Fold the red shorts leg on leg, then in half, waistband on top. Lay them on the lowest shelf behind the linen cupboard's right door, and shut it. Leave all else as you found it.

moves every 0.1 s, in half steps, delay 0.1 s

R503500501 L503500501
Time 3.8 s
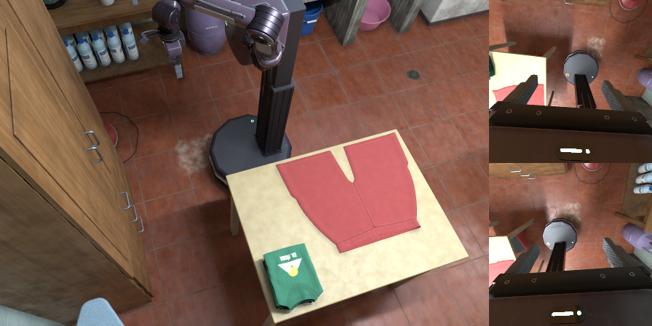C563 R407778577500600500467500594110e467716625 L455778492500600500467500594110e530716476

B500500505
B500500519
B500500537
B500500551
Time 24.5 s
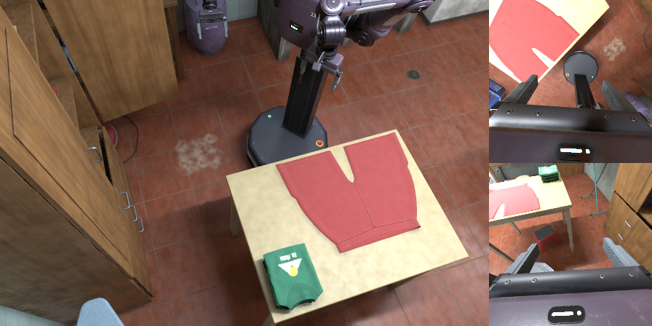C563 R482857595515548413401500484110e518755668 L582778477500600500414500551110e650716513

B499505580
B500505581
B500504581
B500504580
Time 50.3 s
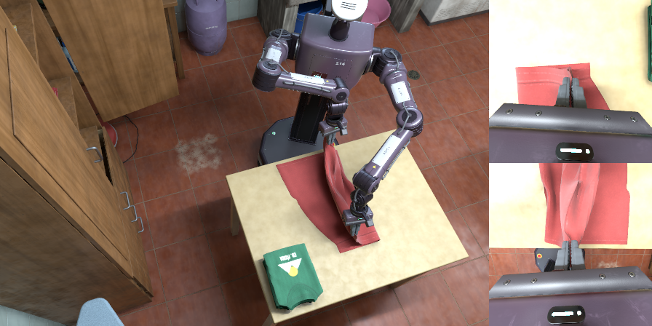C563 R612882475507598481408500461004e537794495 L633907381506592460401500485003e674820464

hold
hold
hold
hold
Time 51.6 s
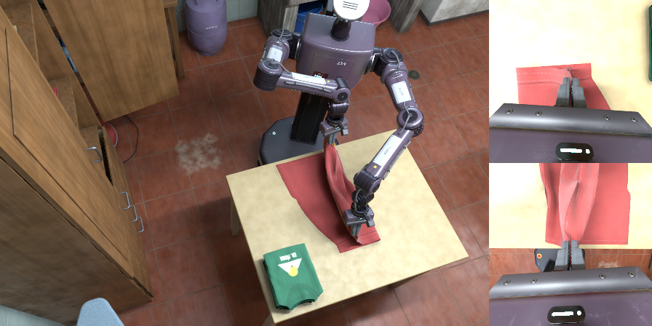C563 R612882475508598481408500461004e536794495 L634907381506592460401500485003e673820464

R463508494503504489500 L492506502
R461510493504504491500 L491506500498498496500
R463510494506504490500 L494508501498498496500
R463512494507506487500 L495508503498496496500
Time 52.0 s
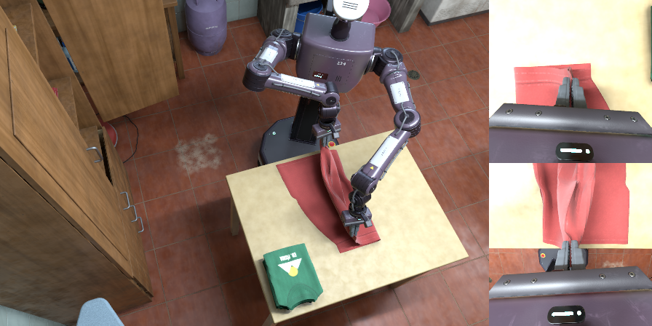C563 R605884473513598484407507464004e526798497 L632909380508591460401502483003e671821464

R462514493507506487500 L496510502498496496500
R461516491505506488500 L492510502498498496500
R461518491506506486500 L494510501497498495500
R460520492506506486500e449526531 L494510501497496495500
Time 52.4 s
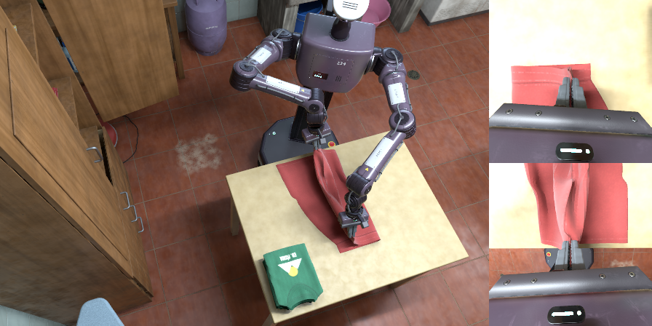C563 R596888471523597489407519469004e511805504 L631912380512590459402504481003e666824463

R460522492507506487500e457522529 L494510501497496495500e470524500
R462524493507506487500 L495510503e473524500
R464528492509504486500 L496512502498498496500e471524501
R464532492510504488500 L498512501497496495500e465522502
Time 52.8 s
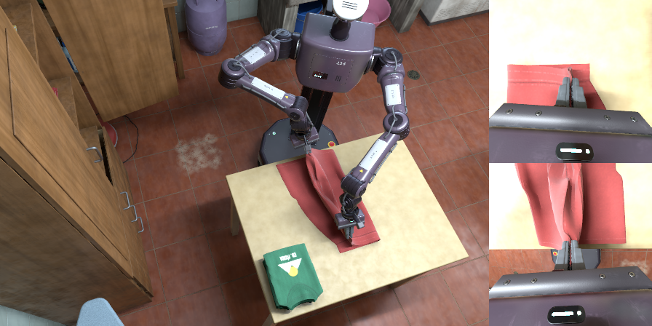C563 R589892469532595492408529474004e504809509 L629915380516590458403507479003e663826464

R464536492508506489500 L496514502497496495500
R467536492507506487500 L496510502497498495500
R468538494509506486500 L497510504497498495500
R470540495507504487500 L497512504497498495500
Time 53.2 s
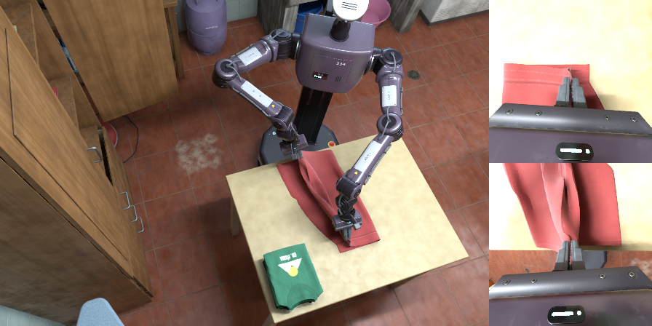C563 R581900466541591497410539480004e497816515 L628918379520588457403511477003e658830464

R475540495508504489500 L496512502498498496500
R477538494508504489500 L498510501498498496500
R479536495508504489500e497518499 L501512502497498495500
R480538497509504491500 L502512504497498495500
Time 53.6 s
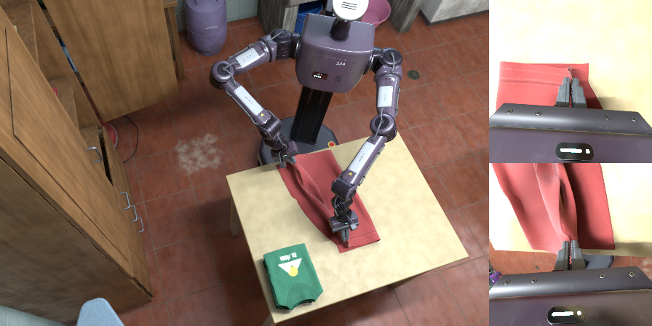C563 R574911464550587502414550486004e494823518 L627921379524587456404514475003e651834466

R483536498507502492500 L502508504498498496500
R486536498506502490500 L500508504498498496500
R486536498505502493500 L502508504498498496500
R488534499505502493500 L502508504498498496500
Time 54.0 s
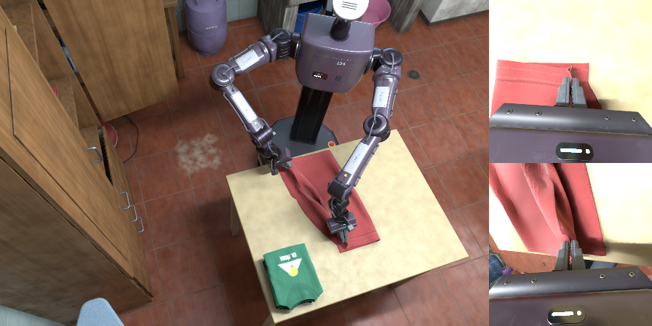C563 R571918463555583505417556490004e495826518 L627923379527585456405516473003e647836467

R491532500505502493500 L502508504498498496500
R493528499506502495500 L503506505498498496500
R497516499503502496500
L506498508
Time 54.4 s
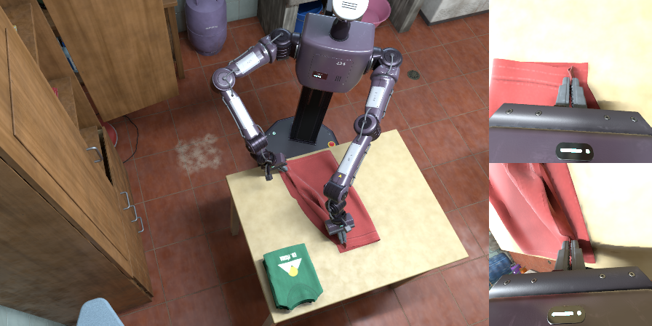C563 R568926463560580508421561494004e496831517 L626926378531584455406519471003e638841471

R501498502
L506498508
hold
hold
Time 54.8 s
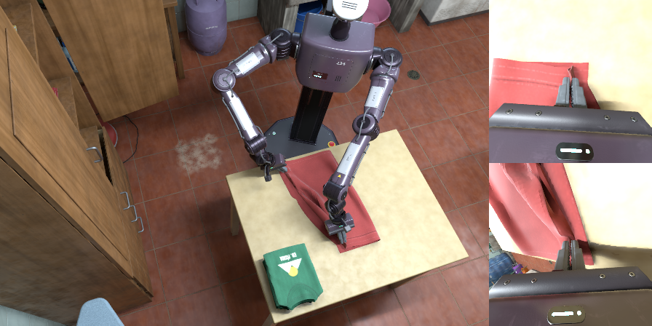C563 R568926463560579507421561494004e496831517 L626926378531584455406519471003e639841471

hold
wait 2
R504498503
R505498502
hold
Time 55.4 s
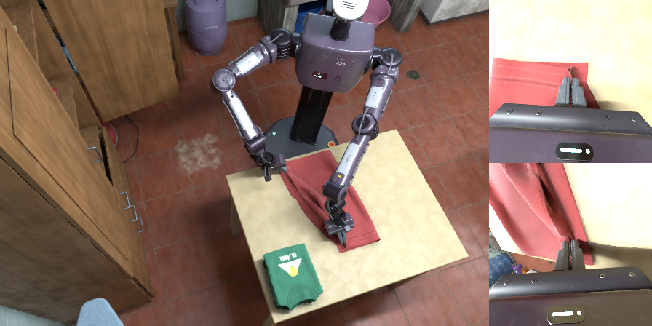C563 R568926463560579507421561494004e496831517 L626926378531584455406519471003e639841471

hold
R501498502
R501498502500500500513 L506496508500500500513
R501496502 L505496509
R500492500500500500527 L503496510500500500527
R498488501 L503494510
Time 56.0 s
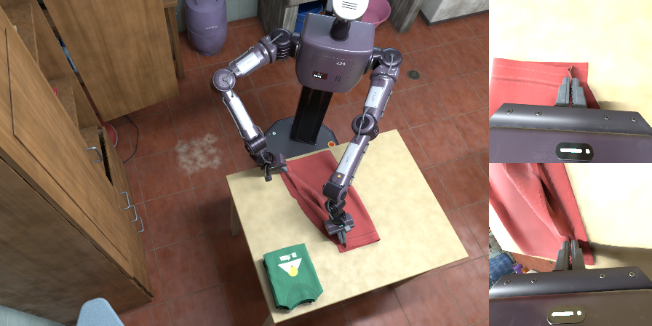C563 R568925463560579507421561494004e496831517 L626926378531584455406519471003e638841471

R498486501500500500540 L503494510500500500540
R500486500500500500534 L504494512500500500531
R500488500500498500534 L504494512500500500531
R498490501 L503492510
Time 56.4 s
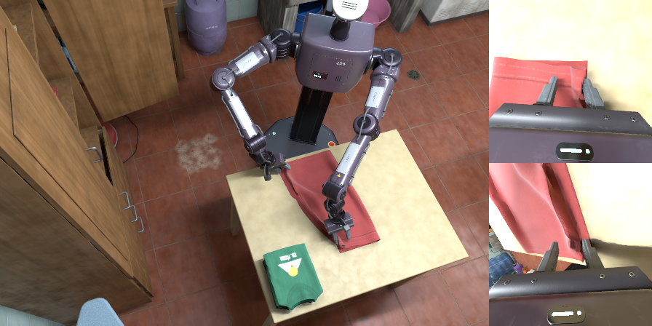C563 R567923462561579507421561494048e495830518 L626926379531584456406520471051e640840470

R498490501 L503492510
R499490503e503488494 L503494510
Re503492494 Le501508502
hold
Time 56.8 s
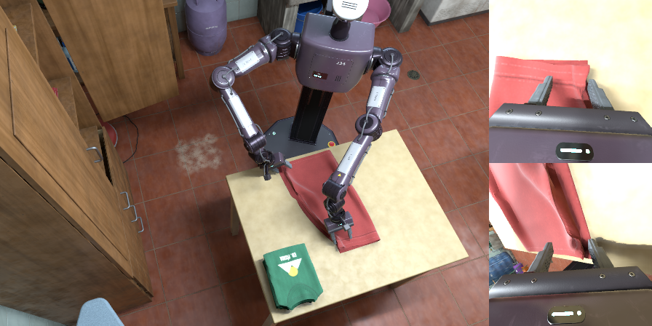C563 R567921462561579508421561494060e495828518 L625925379531584455406520471060e641839469

hold
hold
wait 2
R505498504497498511503 L506478512502502504500
R505496506494496519504 L506458520505504506500
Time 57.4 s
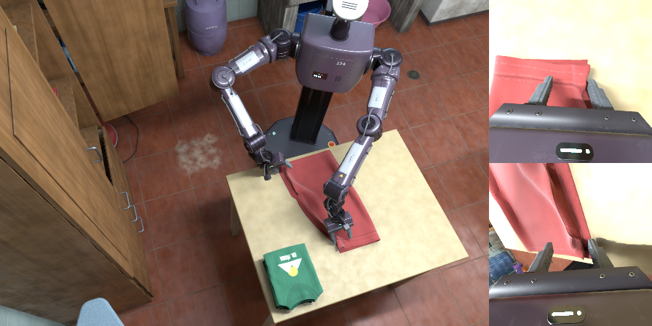C563 R567921462561579508421561494060e495828518 L625925380531584456406520471060e642839469

R508494507491496522500 L509448522506504508500
R509494509491494522506 L508450523507506510500
R507494510492494524500 L507452521509508509500
R506494508492494524500 L505456522510508506500
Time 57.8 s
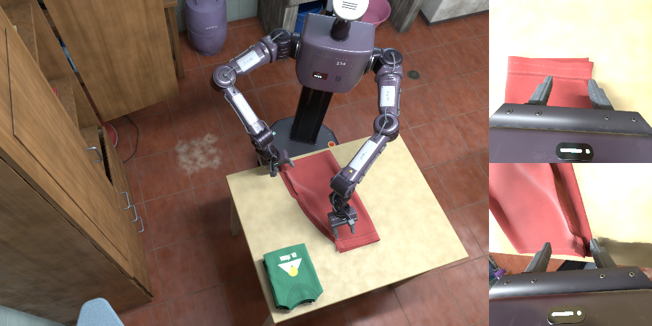C563 R568921464547588505413548488066e496825516 L626915383525587458404515476060e657830464

R504494507492494524500 L506458524509512504500
R504494507492494524504 L508458525509518504500
R506494508491494522500 L511458526509520504500e538466499
R508494507492496520500 L511460526509520504500e535468502
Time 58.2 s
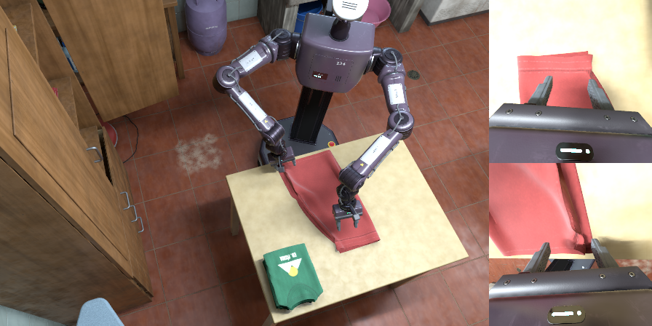C563 R569920465530595501406530481070e500821512 L627906388517591462402513487060e667823463

R504504507496496518500 L509460527509522504500e536476504
R500514504498496517500 L509460527511522503500e535484507
R499520503499496516500 L509460527510522502500e528482506
R499522503499496516500 L510464528511522503500
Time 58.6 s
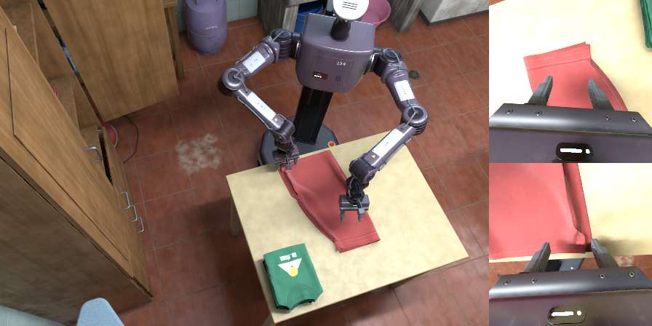C563 R569921466516599498404515477070e504819507 L629897393508594467401510504060e677817465

R499520503497496515500 L513464529511522503500
R499514503498498513500 L513464529511524503500e525478509
R491510500498498510500 L511466530511524503500e522470511
R483506498 L511466530511522503500e517466511
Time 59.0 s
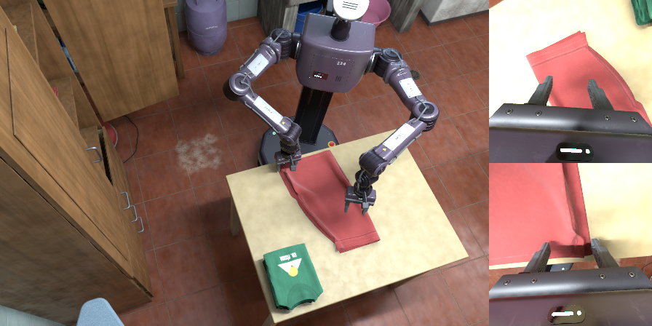C563 R569925466505600498403504475070e510820502 L632889399501596473403507522060e685812467

R478502496499500503500 L510468528511522503500e513466511
R476500497 L509470527511524503500e510470511
R476500497499500503500 L511472526510524502500e506468511
R478500496497500504500 L513472525506526499500e501464511
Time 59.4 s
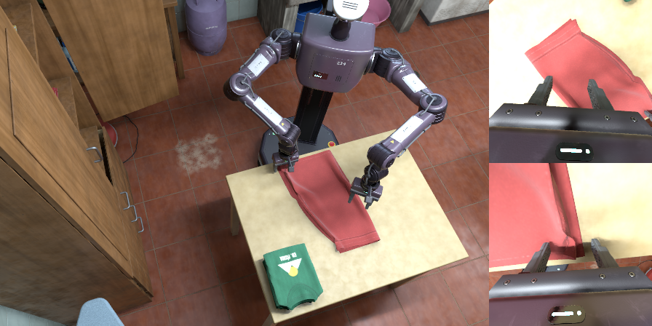C563 R564926465502600497403501474070e509820503 L634882405493598482409501542060e691802471

R478500496 L512474523505526497500e499466512
R478498496 L512474523504524495500e497476508
R475498495 L512474523504524495500e499482507
R475500495 L512476523504524495500e499484507
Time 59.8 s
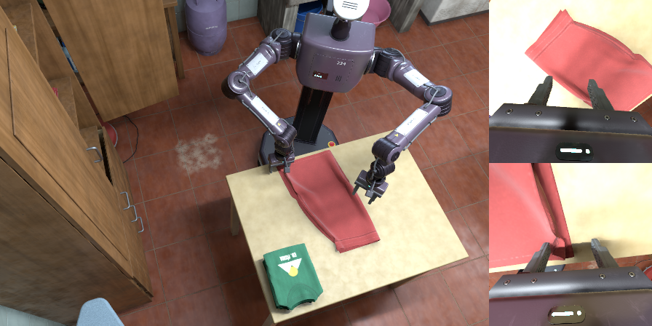C563 R560927464501600496403500474070e508819504 L637877409492599487418501557060e692797473

R478500496 L511478521503526496500e495478507
R478500496 L513478520503524496500e491472509
R478498496 L513478520504524495500
R478498498e497494504 L510480520504524495500
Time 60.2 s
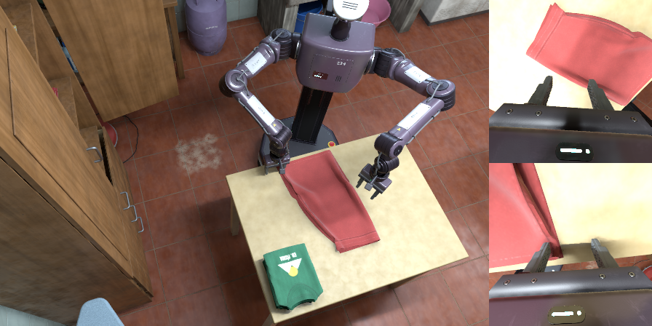C563 R555927462501600496403500474070e506819506 L639872414493599491430502571060e693792476

R478500496 L509482518503522496500
R479498495 L511482517503522496500
R480498497 L511484517503522496500
R480498497 L509486518502522495500e492482502
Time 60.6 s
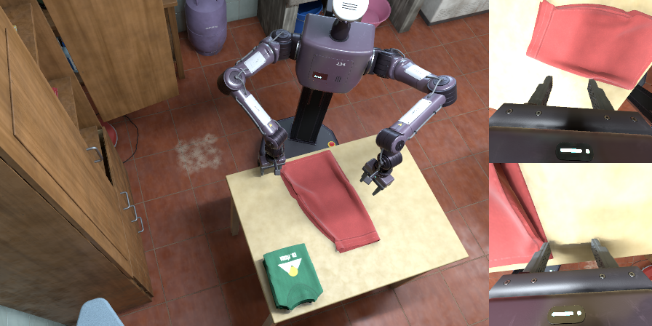C563 R549927461501600496403500474070e504818508 L642868418495600495446501584060e694789479

R483488498502496499500 L508486516503520496500e487474505
R488480499501492497500 L507488514503518496500e483474507
R488474499500492496500 L510490515503518496500
R490472498502492495500 L507490514503518496500
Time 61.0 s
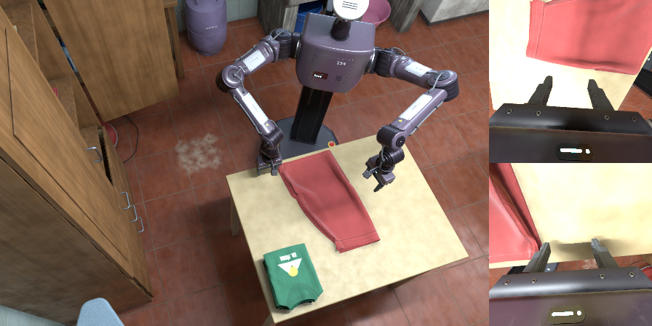C563 R546925460502600497404501471070e502816509 L644865420497600497458501591060e693784480

R490472498502490495500 L508492512503516496500
R490476498500492496500 L507492510503514496500
R494486501499496498500 L504494507502508499500
R499494503500498500500
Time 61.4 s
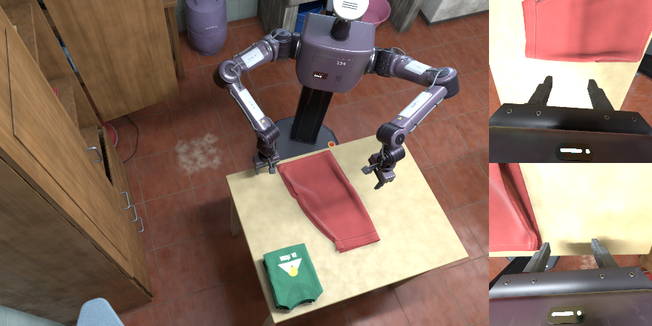C563 R544919459506600498406505465070e500814512 L645864422500600499469500595060e692782481

R501498502
hold
hold
hold
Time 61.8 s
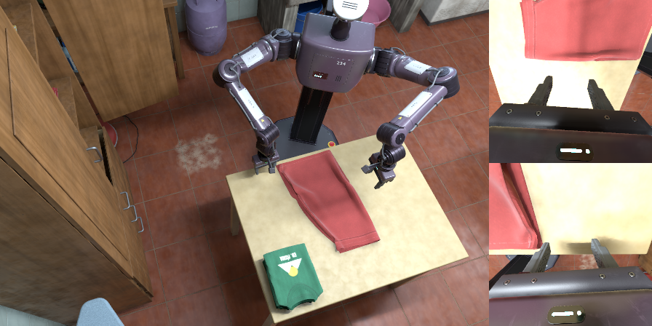C563 R544918459506600498407505464070e500813512 L645863422499600500470500596060e692782481

R499500503
R496500502
hold
hold
hold
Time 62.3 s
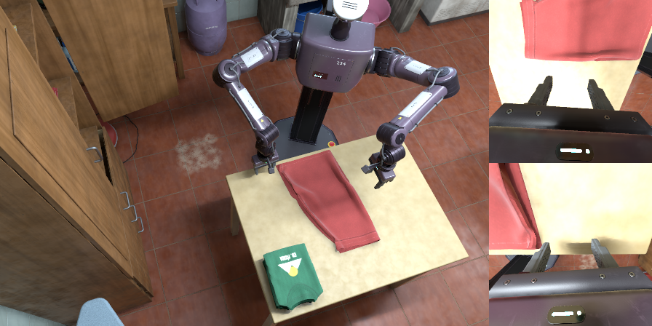C563 R543919459506600498407505465070e499813513 L645863422499600500470500596060e692782481

R524494503501500502507
R547488505499502503516
R559486505499502503500 L504500503
R565488504499502503526
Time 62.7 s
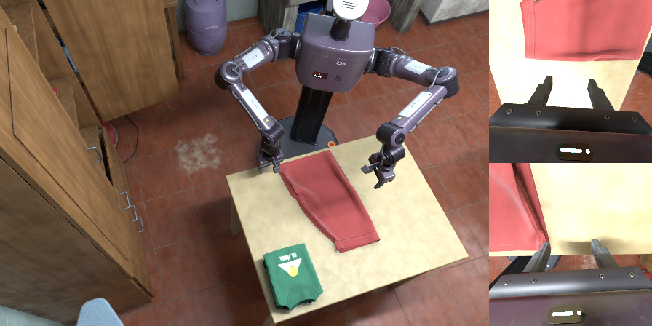C563 R550917459505600497406503465072e501813510 L645863422499600500470500596060e692782481

R569490507e543498462
R573490505499502503514e546494463
R575492506499502503500e550498463
R579494509499502503503
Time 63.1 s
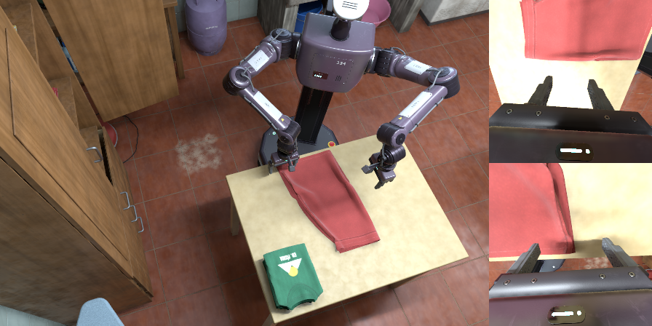C563 R565915460502600497406501467107e510812503 L646864422499600500470500596060e692782481

R583496509
R586500509500502500500
R590504509500504500500
R591506511e577514467
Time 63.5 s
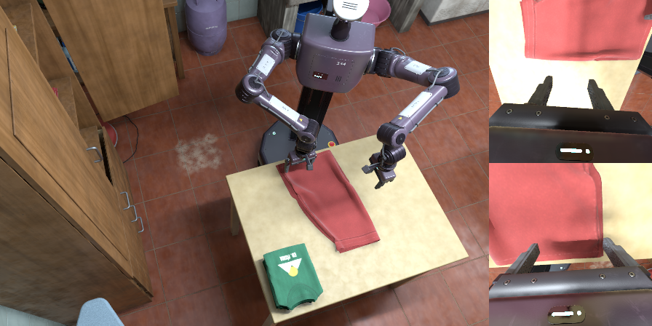C563 R584915462501600497405500468110e522814495 L646863422499600500470500596060e692782482

R582508511500502500500e569514473
R571512511e560514480
R549518508499502498500 L497498504
R530524505
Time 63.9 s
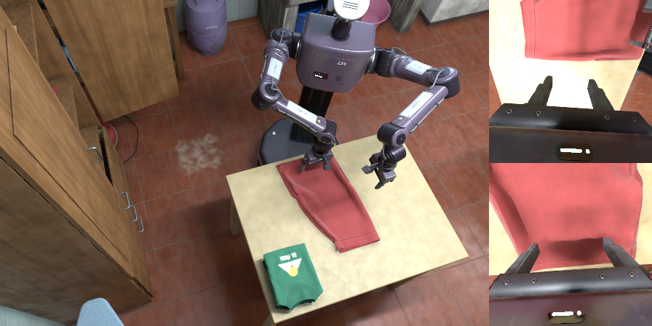C563 R602918463501600497405500470110e537817489 L646864422499600500470500596060e692782481

R517538502
R508550503
R504534503
R501510502498500501500
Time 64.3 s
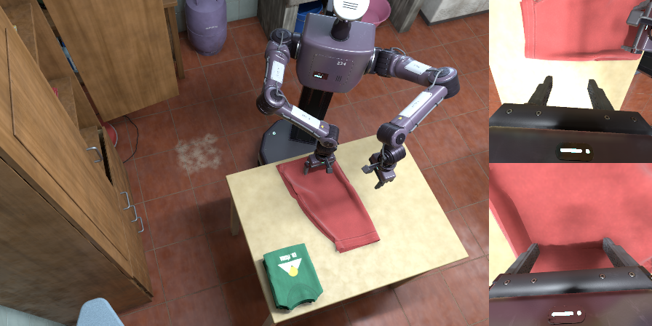C563 R605927464501600497404500471110e542823488 L646863422499600500470500596060e692782481

R498498501
hold
hold
hold
R498498501
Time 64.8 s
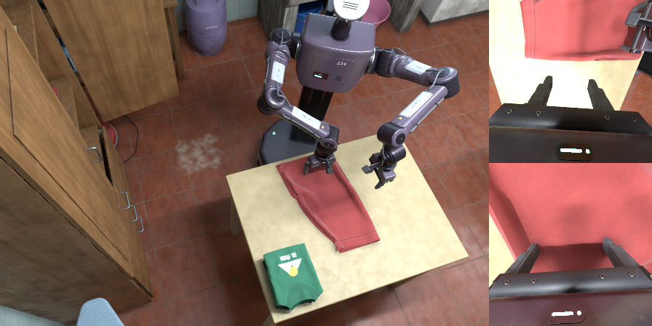C563 R605927464501600497404500471110e543824488 L646863422499600500470500596060e692782481

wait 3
R496500502
R498504501
R499506503
R499504503
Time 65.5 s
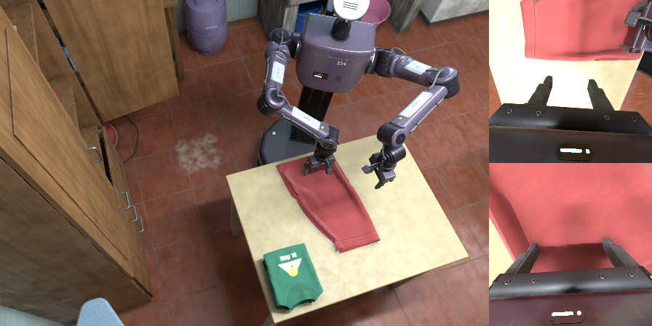C563 R605928463501600497404500471110e543824488 L646863422499600500470500596060e692782481

R499504503
R499504503
R499504503
R499504503
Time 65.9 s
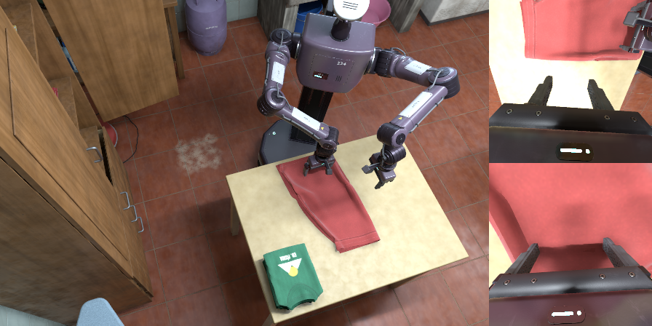C563 R605929463501600497404500471110e543825488 L646864422499600500470500596060e692782481

R499504503
R497504504
R498504501
R498506501
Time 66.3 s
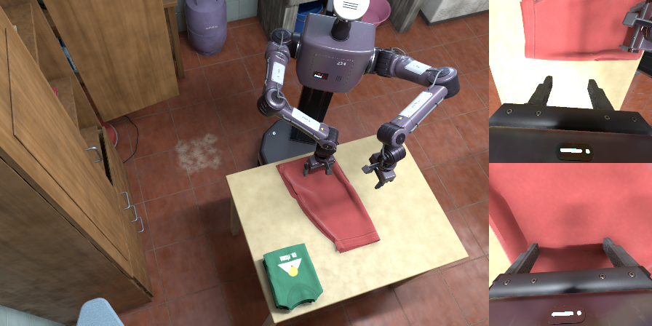C563 R605930463501600497404500471110e543825488 L646863422499600500470500596060e692782481

hold
R499504503
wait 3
R497504504
R496502509
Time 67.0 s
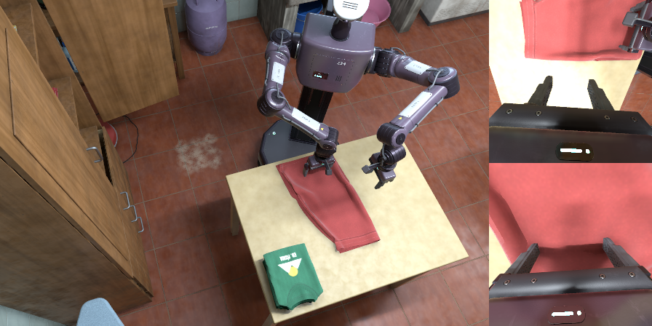C563 R605930463501600497404500471110e543826488 L646864422499600500470500596060e692782481

R494504514
R493504517
R493504517
R493504517
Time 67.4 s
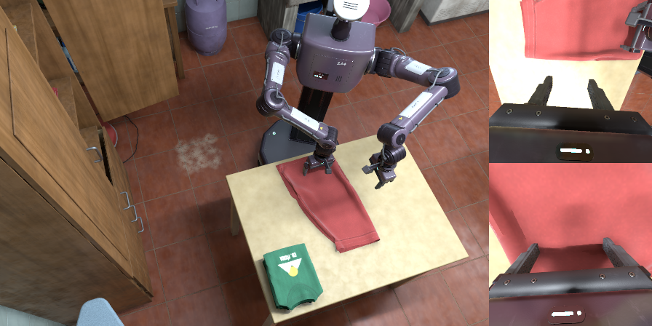C563 R605930465501600496404500471110e542826488 L646864422499600500470500596060e692782481

R494504519
R494504519
R493506517
hold
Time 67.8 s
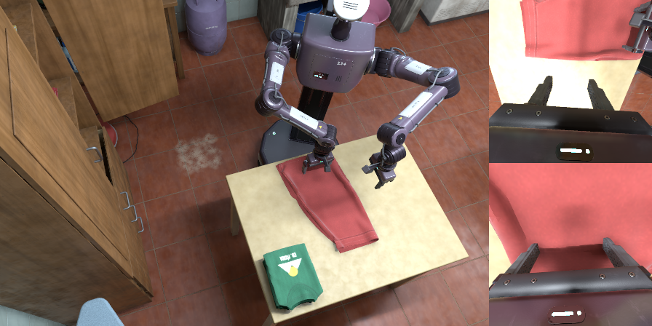C563 R604930467501600496404500471110e541826488 L646864422499600500470500596060e692782481

R496504509503500501500
hold
hold
R496506505
R498504501
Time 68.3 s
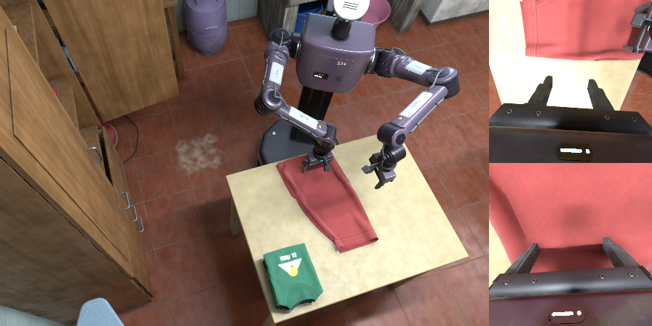C563 R604930467501600496404500471110e540826488 L646864422499600500470500596060e692782481

R500504496
R502504490
R502504487
R502504486
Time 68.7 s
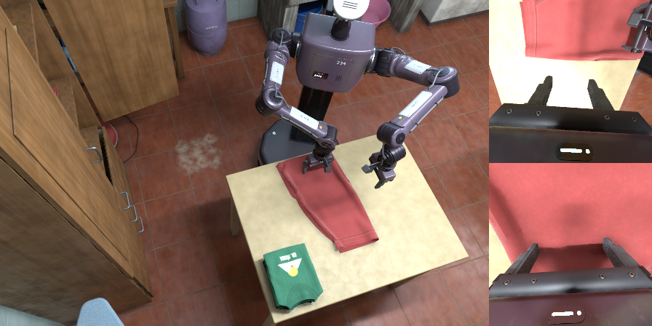C563 R604930466501600497404500471110e542826488 L646863423499600500470500596060e692782481

R502504486
R504504487
R503502489
hold
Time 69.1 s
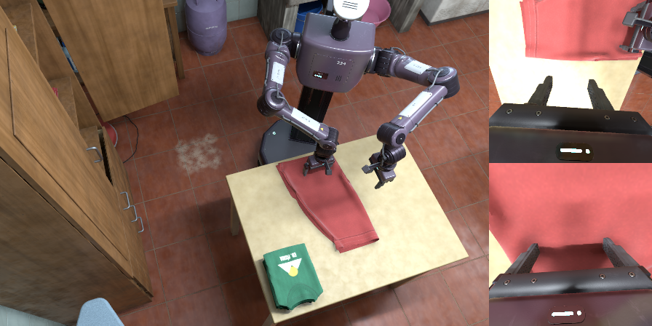C563 R605930463501600498404500471110e543826488 L646863423499600500470500596060e692782481

hold
hold
R498474501497500499500
R496452502497498499497
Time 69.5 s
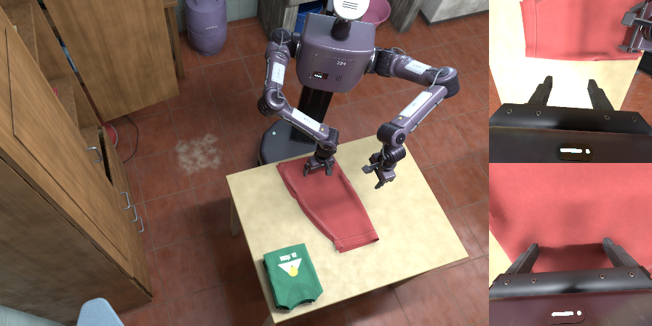C563 R605929463501600498404500471110e544826488 L646863422499600500470500596060e692782481

R497458504495492498500
R499474507495486498494
R496482509495480498500
R496484509494476497500
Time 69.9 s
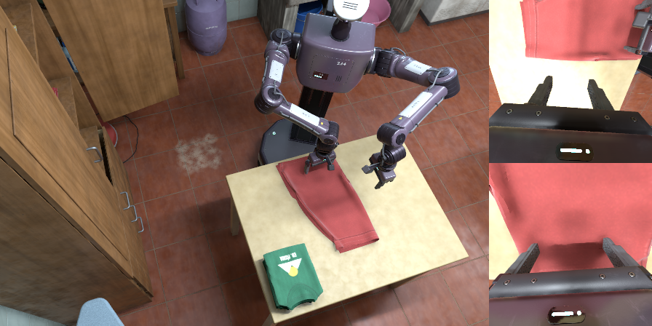C563 R605921464502600494407500463105e540821488 L646863422499600500470500596060e692782481

R497486511494474497496
R497486511495474498492e488484504
R497486511492474497500e485478506
R495488512492472497495
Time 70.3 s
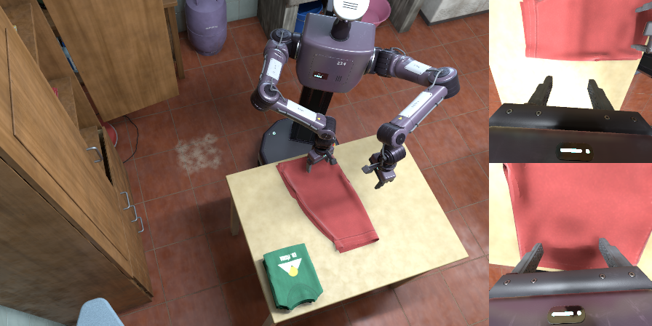C563 R604918466506599489417499444096e536817490 L646864422499600500470500596060e692782481

R494490514492470497500
R494490514494470497496
R494492514494470497500
R497494515492470497495
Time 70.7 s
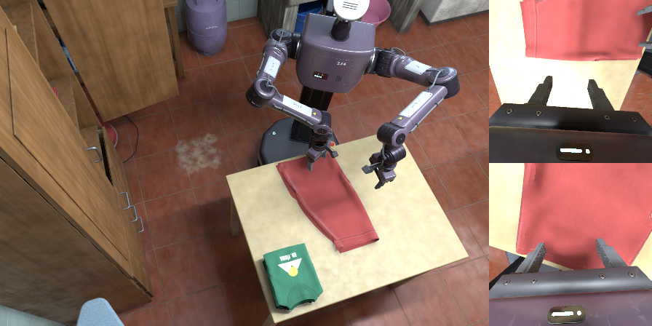C563 R604916468511598486431498428087e532815491 L646863422499600500470500596060e692782481

R497496515492470497500
R496496513491470496496
R494498514494470497500
R492498515495468498495e484488508
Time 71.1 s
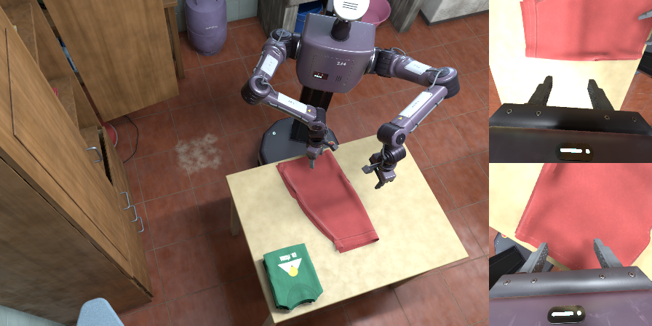C563 R603915471517597483449494414078e527813493 L646863422499600500470500596060e692782481

R494498514495468498500
R496500513496470500496
R494502514496470500500
R494502514496470500496
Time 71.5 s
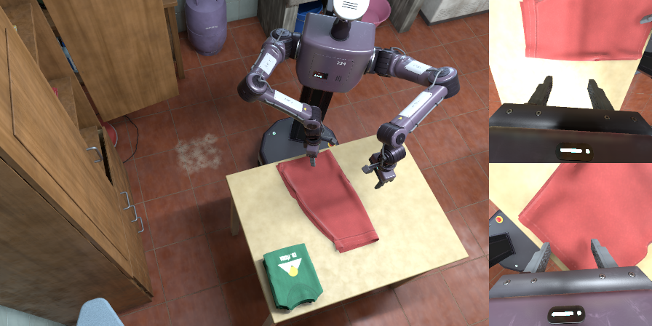C563 R602916474521597484471491405069e524811495 L646864422499600500470500596060e692782481

R494502514496470500500
R493502513496470500496
R493502513497472499500e494492505
R493504513498472501497
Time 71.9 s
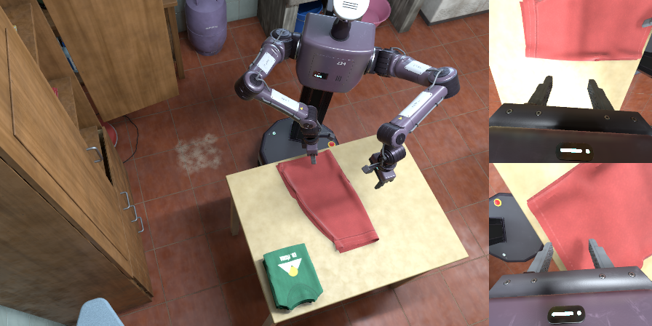C563 R600916476525596487496488401061e521809496 L646864422499600500470500596060e692782481

R493504513496474502500
R492506511496476500497
R494506510497476499500
R494506510497478499497
